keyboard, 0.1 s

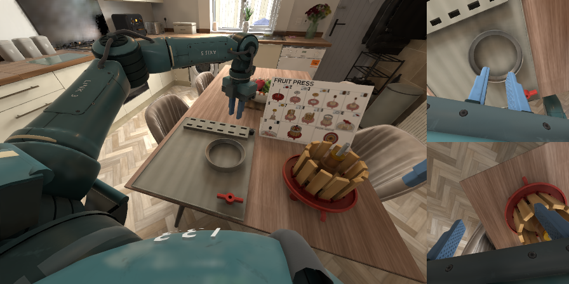R 427 232 121, 1 100 0, -90 1 43, 110. L 82 284 460, -1 100 0, 66 0 -76, 27. Base. Head 26 43. Camera 507, 0 68 73, 100 0 0

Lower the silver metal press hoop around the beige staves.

L> a3 f4 e4
